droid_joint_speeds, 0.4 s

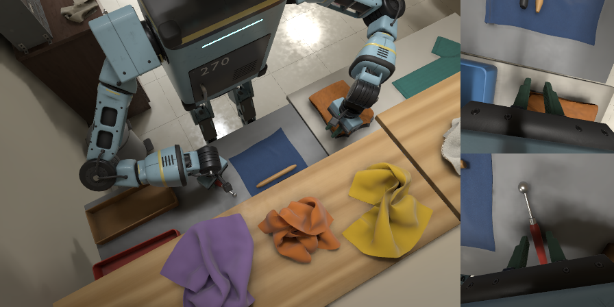R joints 53 47 -81 121 47 -84 50, 292 -192 33, 0 -1 -100, 42 -91 1, 33. L joints 50 61 -60 118 68 -76 -40, 354 262 100, 0 -20 -98, -100 1 0, 25. Torso joints 498. Base. Camera 610 -234 1045, -35 13 -93, 47 88 -6

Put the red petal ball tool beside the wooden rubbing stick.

[-0.01, -0.03, -0.08, -0.10, -0.05, 0.10, -0.01, 0.70, 0.00, 0.00, 0.00, 0.00, 0.00, 0.00, 0.00, 0.78, 0.000, 0.000, 0.000, 0.000]
